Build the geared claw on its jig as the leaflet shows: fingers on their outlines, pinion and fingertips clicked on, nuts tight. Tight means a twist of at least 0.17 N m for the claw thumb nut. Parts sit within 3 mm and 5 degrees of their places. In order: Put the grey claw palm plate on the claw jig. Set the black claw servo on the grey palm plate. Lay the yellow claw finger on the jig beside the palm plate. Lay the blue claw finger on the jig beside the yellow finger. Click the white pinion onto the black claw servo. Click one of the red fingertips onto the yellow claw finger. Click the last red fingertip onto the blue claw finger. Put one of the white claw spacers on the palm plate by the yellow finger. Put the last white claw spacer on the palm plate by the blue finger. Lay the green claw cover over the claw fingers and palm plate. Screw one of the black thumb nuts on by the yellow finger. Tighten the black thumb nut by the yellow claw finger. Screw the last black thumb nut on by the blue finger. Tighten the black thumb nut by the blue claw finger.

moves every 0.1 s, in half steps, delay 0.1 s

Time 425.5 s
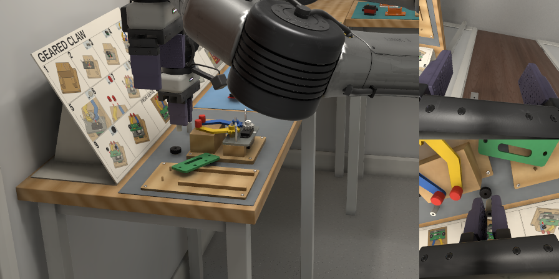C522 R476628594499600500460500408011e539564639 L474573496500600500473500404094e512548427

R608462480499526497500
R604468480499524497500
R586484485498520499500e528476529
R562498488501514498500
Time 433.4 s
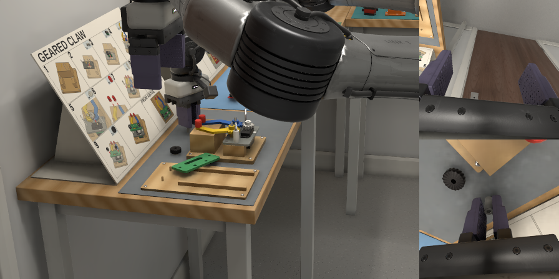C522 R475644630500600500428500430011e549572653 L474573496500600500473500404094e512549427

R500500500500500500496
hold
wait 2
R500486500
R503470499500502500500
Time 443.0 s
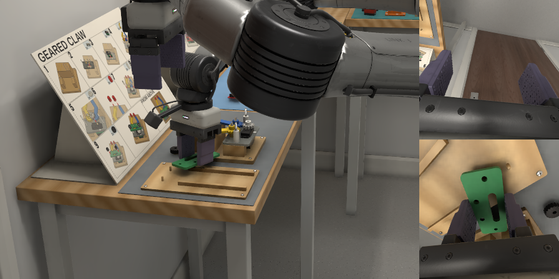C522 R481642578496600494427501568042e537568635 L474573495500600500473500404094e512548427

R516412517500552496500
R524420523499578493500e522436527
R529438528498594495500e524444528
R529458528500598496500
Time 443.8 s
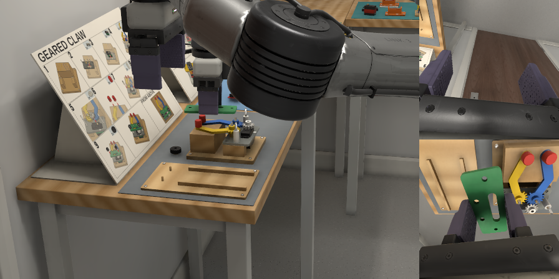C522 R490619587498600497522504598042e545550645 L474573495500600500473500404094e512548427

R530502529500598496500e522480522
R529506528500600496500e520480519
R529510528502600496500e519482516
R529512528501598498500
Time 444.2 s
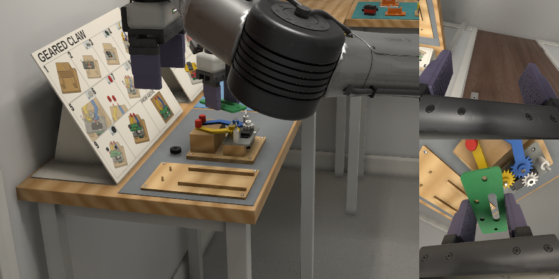C522 R496619592499600498579502561042e549547650 L474573496500600500473500404094e512548427

R529516528501596498500
R528518525501590498500
R523520521501574498500
R515516514501552498500
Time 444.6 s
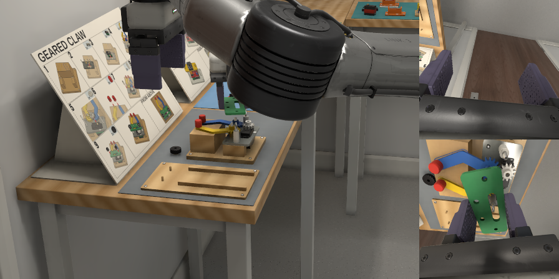C522 R502623598499600500600501498042e553545653 L474573496500600500473500404094e512548427

R507514508501528498500
R503510504
hold
hold
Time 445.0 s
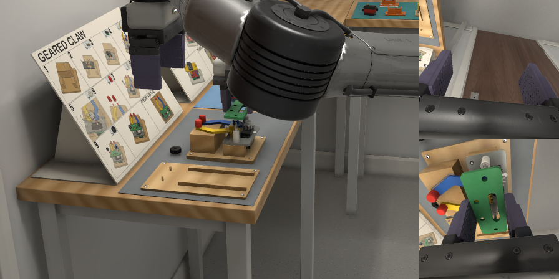C522 R504626600500600500596500473042e554546655 L474573496500600500473500404094e512548427

hold
R500502500
R500504500
R500506500500502500500
R499508502501502498500
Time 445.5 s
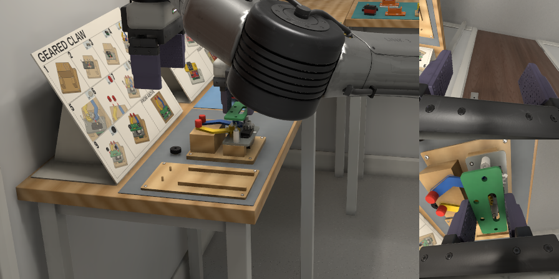C522 R504626600500600500596500474042e554546655 L474573496500600500473500404094e512548427

R499510502
R500510500
R500510500
R500510500
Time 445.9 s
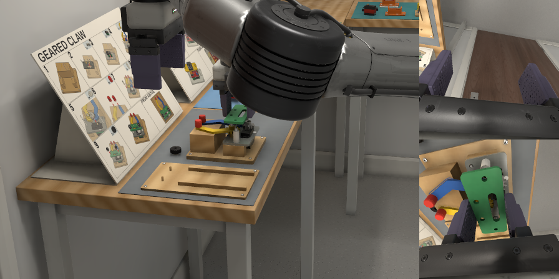C522 R504628600501600501596499473042e554547654 L474573496500600500473500404094e512548427

R500510500
R500510500e496498496
R500510500
R500510500
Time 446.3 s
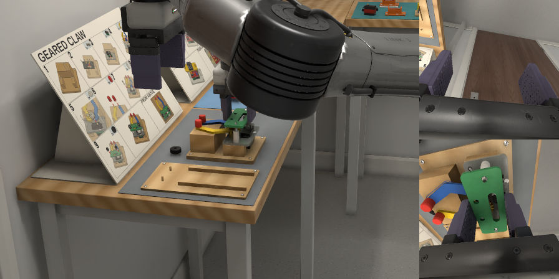C522 R504630600501600501596499473042e553548654 L474573496500600500473500404094e512548427

R500510500
R500510500
R500508500500500500510
R500504500500500500507
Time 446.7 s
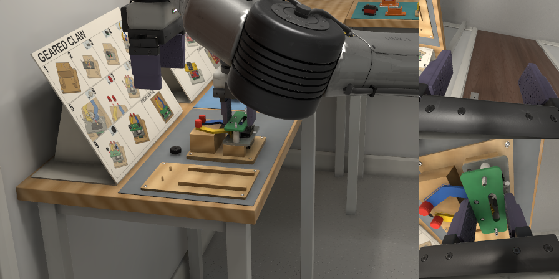C522 R504632600501600501596499473042e552548654 L474573496500600500473500404094e512548427

hold
hold
hold
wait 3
R498488499500494500500
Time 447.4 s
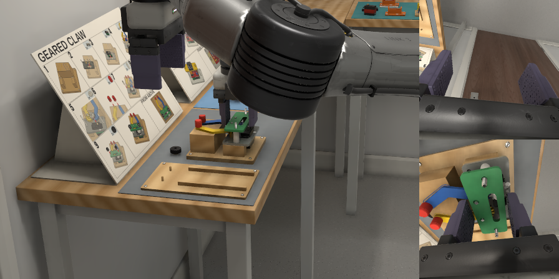C522 R504633600501600501596499473049e552549654 L474573496500600500473500404094e512548427

R496476500500486500500
R489474499500462500500
R482482500500436500500
R476486499500414500500
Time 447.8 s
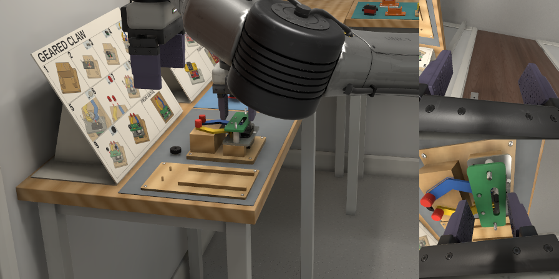C522 R503629600501600501599499485049e553547654 L474573496500600500473500404094e512548427

R474488498498404499500
R474490498498400499500
R474492498498398499500e491506491
R473494500500398500500
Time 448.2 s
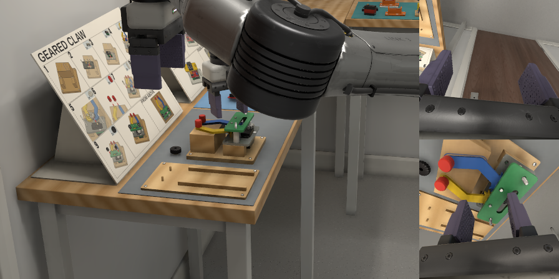C522 R498627600501600501588499547049e551550653 L474573496500600500473500404094e512548427

R471494499500398500491
R473494500500398500500
R473496500500398500500
R473496500497398501500
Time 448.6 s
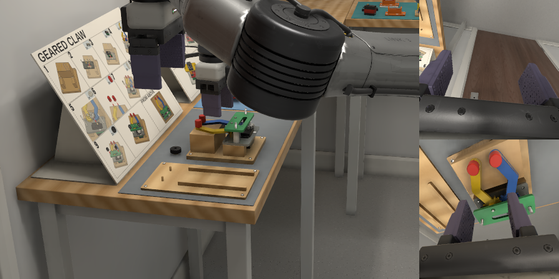C522 R493625600501600501535499594049e549552651 L474573496500600500473500404094e512548427

R472498497498400499500e491512491
R473498500500400500500e488508488
R473500500500398500500e488510488
R473500500500398500500e488512488
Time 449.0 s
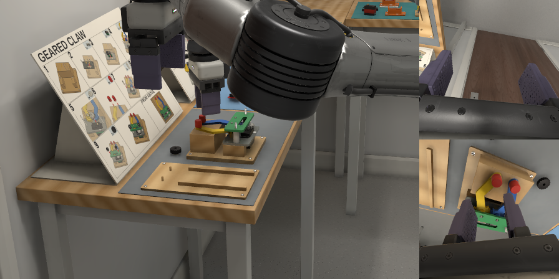C522 R487625600501600501465500594040e547554649 L474573496500600500473500404094e512548427

R472500497500398500500e490514488
R472500497500398500500e490516488
R473502500498398499500e488518488
R473504500498398499500e487514485
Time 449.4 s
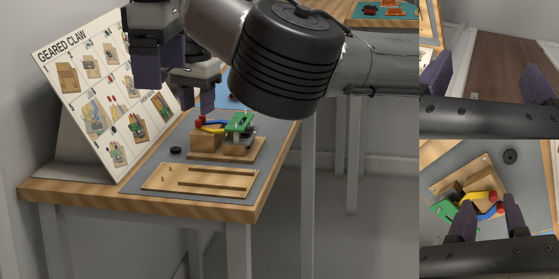C522 R481625600501600501412500548040e545557646 L474573496500600500473500404094e512548427

R473506500500398500500
R474508498499398502500
R474510498500400500500
R473512500500400500500
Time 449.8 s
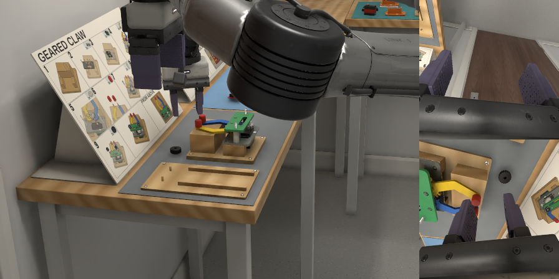C522 R477626600501600500401501486040e542561643 L474573496500600500473500404094e512548427

R471516499500398500500
R474524498500400500500
R476530499500408500500
R482536500500432500500
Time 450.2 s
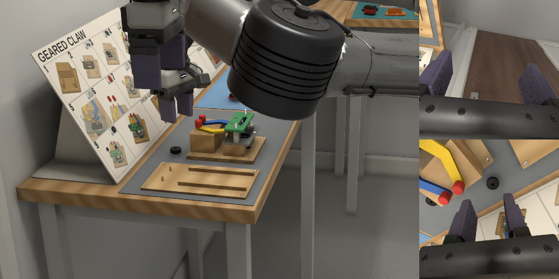C522 R470629599501600500440501420040e539566639 L474573496500600500473500404094e512548427

R488536501499456502500
R496524500499478502500
hold
hold
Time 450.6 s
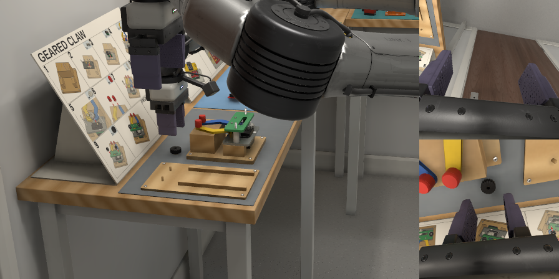C522 R468636599500600500473500404040e538570637 L474573495500600500473500404094e512548427

hold
R503518499
R507536499e497508496
R510550498501502498500e498518495
R505544498
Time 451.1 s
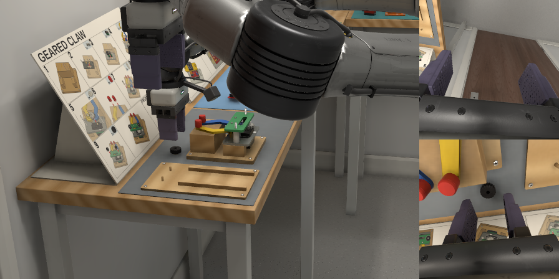C522 R468639599500600500473500404040e538572637 L474573496500600500473500404094e512548427

R503542499
R500530500
R500516500
R500506500
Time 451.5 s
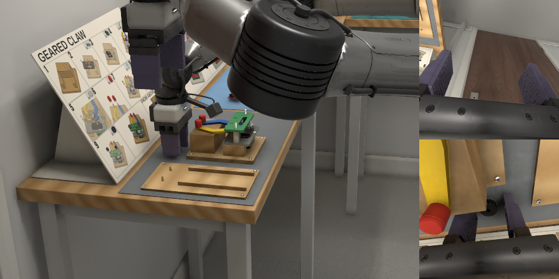C522 R469647599501600500472500404040e537576636 L474573495500600500473500404094e512548427

hold
R499500502500500500460
hold
hold
hold
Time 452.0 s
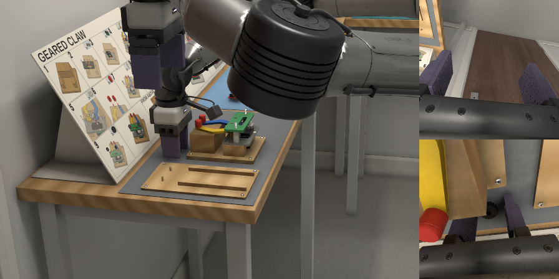C522 R469648599501600500472500404040e537576636 L474573496500600500473500404094e512548427

hold
hold
hold
hold
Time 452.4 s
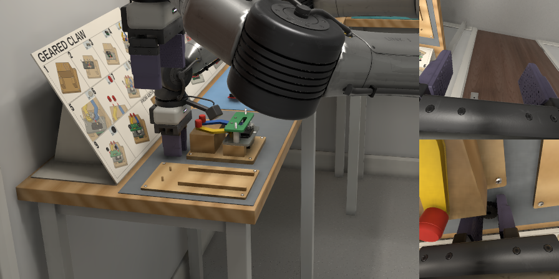C522 R469648599501600500472500404023e537576636 L474573496500600500473500404094e512548427

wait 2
R500482500
R501462498
R505432498500496500500
R513414495500488500500
R531404491500476500500
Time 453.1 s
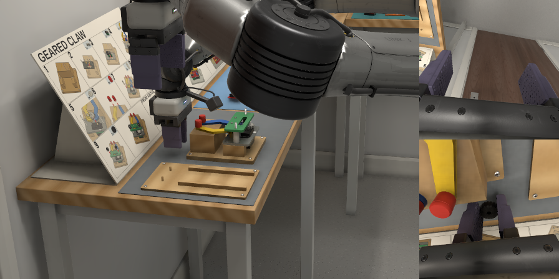C522 R469643599500600500472500404023e538572637 L474573495500600500473500404094e512548427

R551408487500462500500
R575426479500444500500
R594450473501430498500
R602484470501422498500e533478541
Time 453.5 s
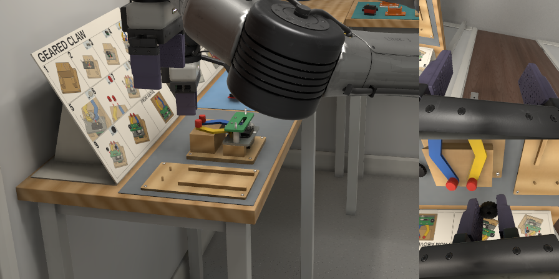C522 R479623596499600500498500400023e543561645 L474573496500600500473500404094e512548427

R602506470501422498500e528490534
R581522476499438497500e521504526
R555526483499458497500
R529524492499478497500
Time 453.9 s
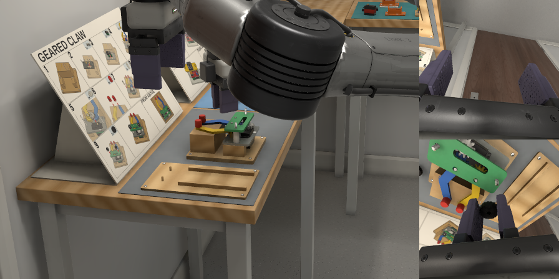C522 R498622590499600501547501412023e549559652 L474573496500600500473500404094e512548427

R510514498
R500506500500498500500
hold
hold
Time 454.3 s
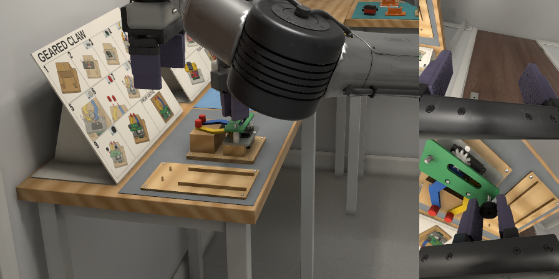C522 R502625589500600500556500417023e549560653 L474573496500600500473500404094e512548427

hold
R500502500
R500504500
R500506500
R500506500
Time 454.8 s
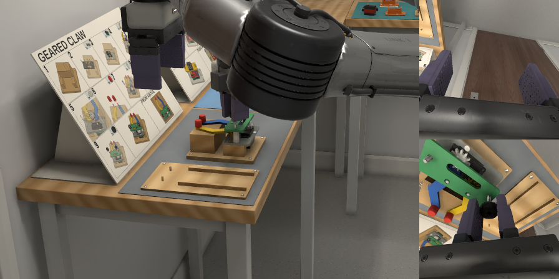C522 R502626589500600500556500417023e549561653 L474573496500600500473500404094e512548427

R500508500
R500510500
R500512500
R500512500
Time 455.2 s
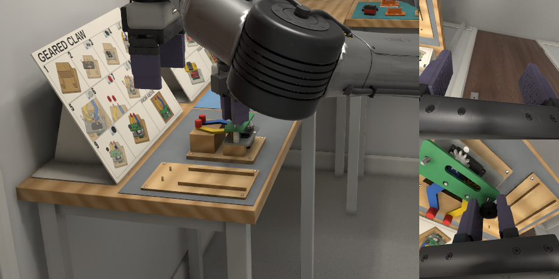C522 R502627589500600500556500417023e549561653 L474573496500600500473500404094e512548427

R500512500
R500512500
R500510500
hold
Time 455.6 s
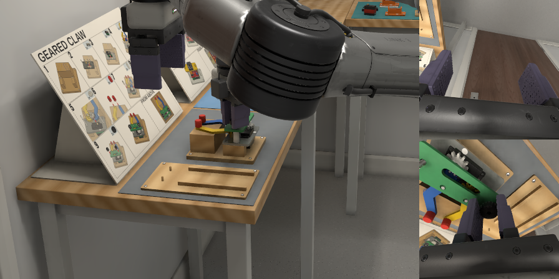C522 R502630589500600500556500417023e549563653 L474573496500600500473500404094e512548427

hold
R500500500500518500500
R500500500500540500500
R500500500500572500500
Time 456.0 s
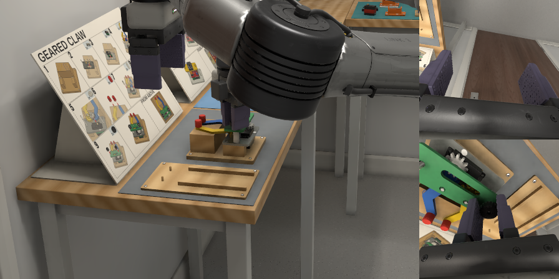C522 R502630589500600500553500415023e549563653 L474573496500600500473500404094e512548427

R500500500500596500500e500496500
R500500500500612500500
R500500500500614500500
R500500500499614502500
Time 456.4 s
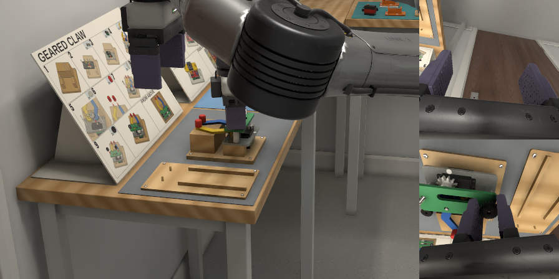C522 R502630589500600500494501400023e549563653 L474573496500600500473500404094e512548427

R500500500501614503500e500498500
R500500500500616500500
R500500500500614500500e497496496
R500500500500614500500
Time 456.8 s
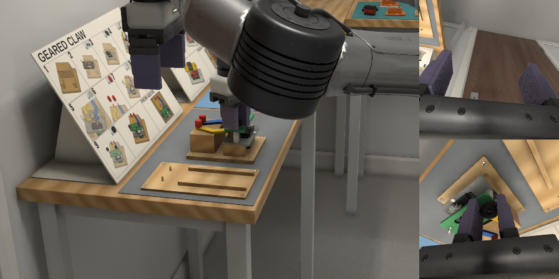C522 R502630589500600500424500436023e549563653 L474573496500600500473500404094e512548427

R500500500501614503500
R500500500502614501500e500498500
R500500500502616501500
R499500502500616500500
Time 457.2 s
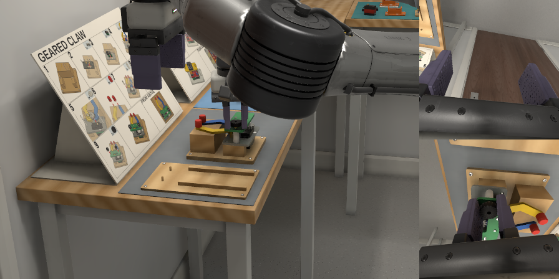C522 R502630589500600500401500510023e549563653 L474573496500600500473500404094e512548426

R499500502499614502500e502494501
R500500500501614503500
R500500500502614501500
R500500500502614501500
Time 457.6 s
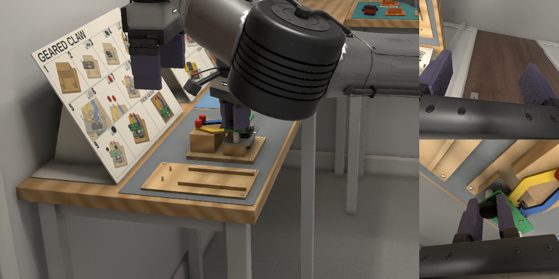C522 R502630589500600500439500579023e549562652 L474573495500600500473500404094e512548427

R499500502500614500500
R499500502502614501500e500496500
R499500502502616501500
R500500500502616501500
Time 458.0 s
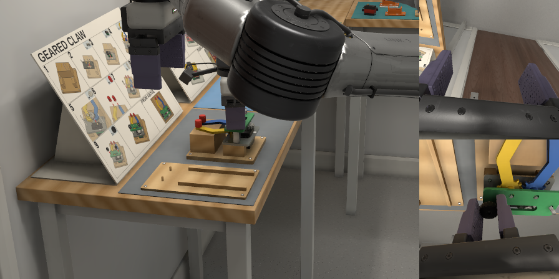C522 R502630589500600500515500599023e549563653 L474573495500600500473500404094e512548427

R500500500501616503500e500496500
R500500500501614503500
R500500500500614500500
R500500500500614500500e500500500
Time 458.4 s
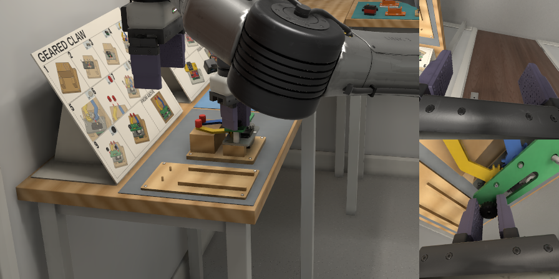C522 R502630589499600501582500557023e549562653 L474573496500600500473500404094e512548427

R500500500500612500510
R500500500500588500508
R500500500500556500500e500496500
R500500500500512500500
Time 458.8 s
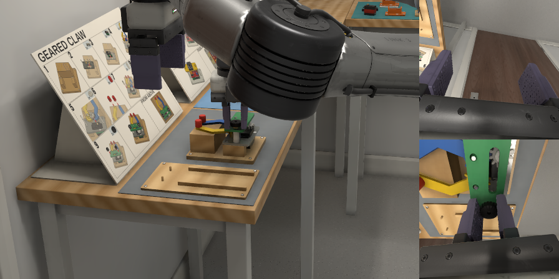C522 R502630589500600501600500492023e549563653 L474573495500600500473500404094e512548427

R500500500500472500500
R500500500500430500500
R500500500500402500500
R500500500501386498500e500498500
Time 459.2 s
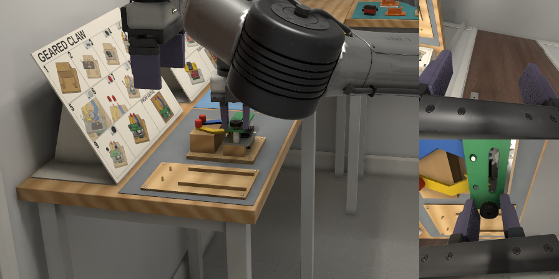C522 R502630589500600500600500500031e549562653 L474573496500600500473500404094e512548427

R500500500501384498500
R500498500500384500500
R500500500500384500500
R500500500500384500500e500500500
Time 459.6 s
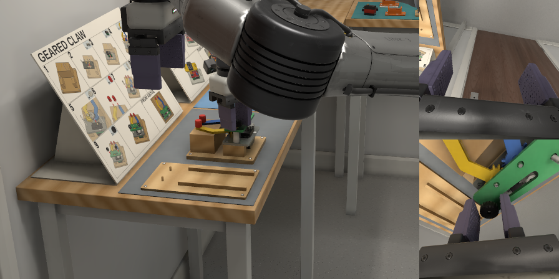C522 R502630589500600500569500572031e549562653 L474573495500600500473500404094e512548427

R500500500501384498500
R500500500501384498500
R500500500500384500500e500500500
R500500500498382499500
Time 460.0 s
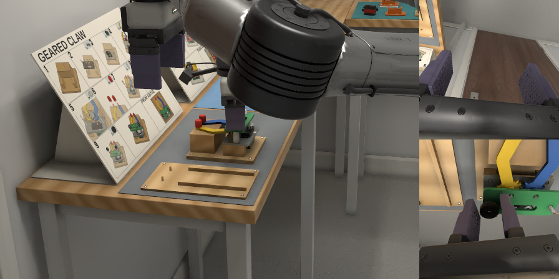C522 R502630589500600501505499600031e549563652 L474573496500600500473500404094e512548427

R499500502500384500500
R500500500500384500500e500500500
R500500500500384500500
R500500500501384498500
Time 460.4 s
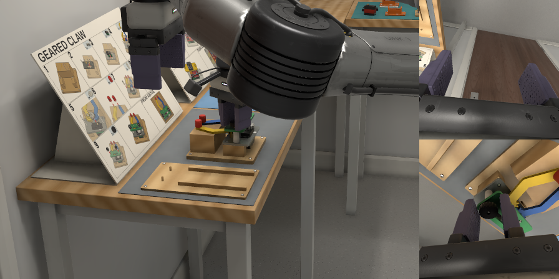C522 R502630589500600500430500571031e549563653 L474573496500600500473500404094e512548427

R500500500501384498500
R500500500500384500500e500498500
R500500500500384500500
R500500500500384500500
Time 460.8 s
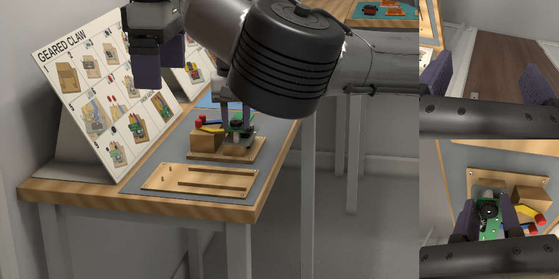C522 R502630589500600501401500487031e549563653 L474573495500600500473500404094e512548426

R500500500501384498500
R500500500501382498500e500500500
R500500500500382500500
R500500500500384500500
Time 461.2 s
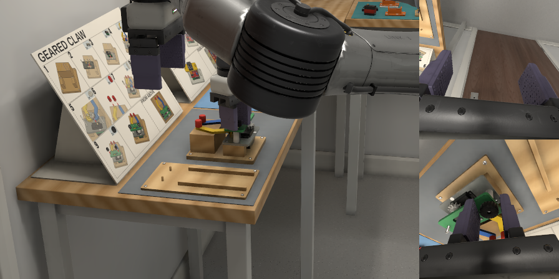C522 R502630589500600501442501418031e549563653 L474573495500600500473500404094e512548426

R500500500501384498500e500498500
R500500500501384498500
R498500499500388500469
R500500500500412500500
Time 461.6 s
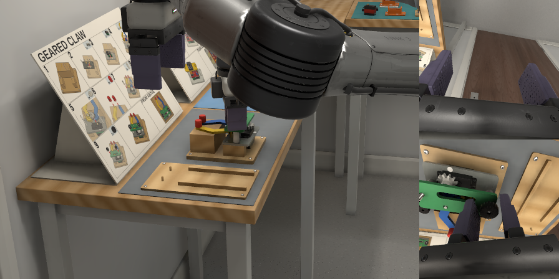C522 R502630589500600501510501401031e549563653 L474573496500600500473500404094e512548427

R500500500500440500500
R500500500500470500500
hold
hold
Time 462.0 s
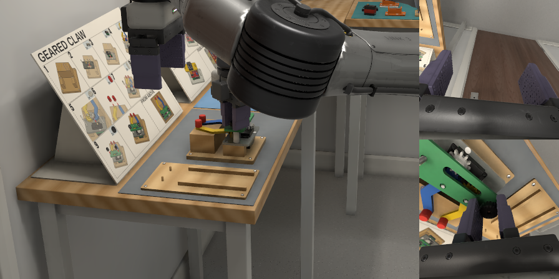C522 R502630589500600500562501422023e549564653 L474573496500600500473500404094e512548427

R500500500500518500500e499490497
R500500500500540500500
R500500500500572500500
R500500500500598500500
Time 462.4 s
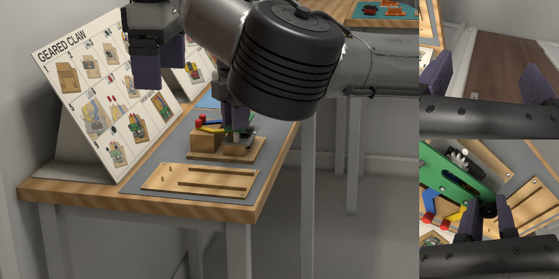C522 R502630589500600501552501415022e549563653 L474573496500600500473500404094e512548427

R500500500500612500500
R500500500500616500500
R500500500499616502500e500496500
R500500500499618502500
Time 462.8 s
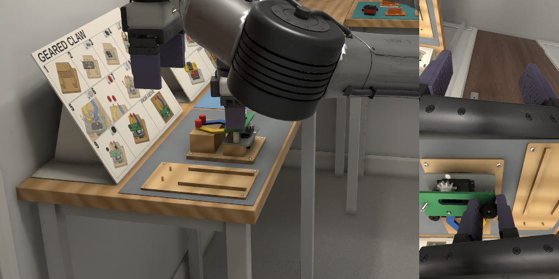C522 R502630589500600501481501402022e549563653 L474573496500600500473500404094e512548427

R500500500500616500500
R500500500500616500500
R500500500499616502500e500498500
R500500500501618503500
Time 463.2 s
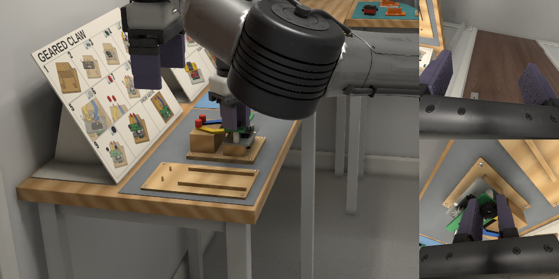C522 R502630589501600501415501447022e549563653 L474573496500600500473500404094e512548427

R500500500500618500500
R500500500500616500500e500500500
R500500500500616500500
R500500500502616501500
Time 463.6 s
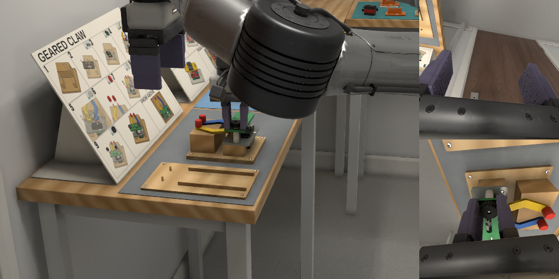C522 R502630589501600500401501516022e549563653 L474573496500600500473500404094e512548426

R500500500502616501500e499492497
R500500500502616501500
R499500502502616501500
R499500502502618501500
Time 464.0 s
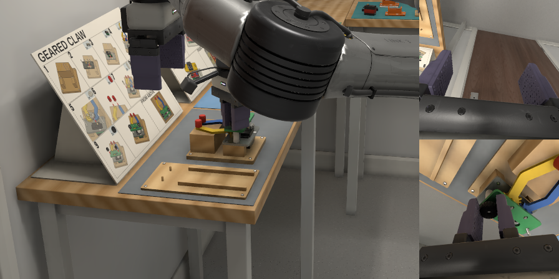C522 R502630589501600500453500588022e549562652 L474573495500600500473500404094e512549427

R500500500500618500500
R500500500500616500500
R500500500502616501500e500492500
R500500500502616501500
